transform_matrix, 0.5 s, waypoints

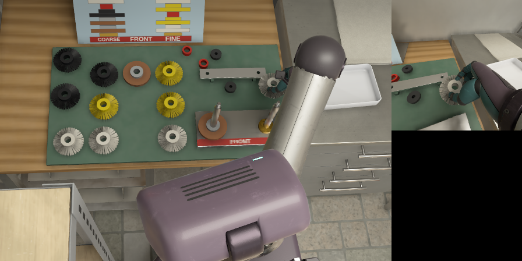R 538 -209 89, 31 39 -87, 78 -62 0, 22, tips 16 21 124, 14 71 125, 7 44 67, -10 40 59, -21 39 54. Base. Camera -134 249 1411, 37 -13 -92, -15 -99 8
matrix: 0.541 0.781 0.312 0.538 0.678 -0.625 0.388 -0.209 0.498 0.002 -0.867 0.089; gripper: 0.022; thumb: 0.016 0.021 0.124; index: 0.014 0.071 0.125; middle: 0.007 0.044 0.067; ring: -0.010 0.040 0.059; little: -0.021 0.039 0.054
base: 0.000 0.000 0.000

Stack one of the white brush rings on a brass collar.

matrix: 0.539 0.782 0.314 0.512 0.674 -0.624 0.395 -0.200 0.505 -0.001 -0.863 0.221; gripper: 0.006; thumb: 0.017 0.034 0.122; index: 0.017 0.058 0.123; middle: 0.007 0.044 0.064; ring: -0.010 0.041 0.057; little: -0.021 0.039 0.053
